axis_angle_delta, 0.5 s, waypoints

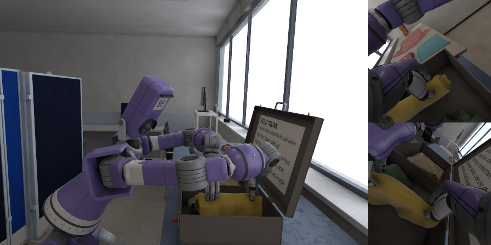R 615 -143 138, 0 0 -100, 1 100 0, 10, tips 18 36 124, 21 62 125, 4 60 125, -12 56 122. L 443 -140 135, 0 0 -100, 1 100 0, 16, tips 15 -32 124, 21 -63 125, 4 -63 125, -12 -61 122. Base. Camera 303 -1058 543, 4 99 -12, 100 -4 3

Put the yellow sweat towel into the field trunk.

right position: -0.2 0.3 -2.2; rotation: 0.99 -0.11 -0.12 3.0; gripper: 0.0; thumb: -0.2 0.8 -0.3; index: 0.0 -0.5 -0.2; middle: 0.0 -0.2 -0.1; ring: 0.0 0.0 0.0
left position: 0.2 0.3 -2.0; rotation: 0.21 -0.57 0.79 0.8; gripper: 0.2; thumb: 0.1 -1.0 -0.3; index: 0.0 0.4 -0.1; middle: -0.1 0.2 0.0; ring: 0.0 0.1 0.0
base: 0.0 0.0 0.0
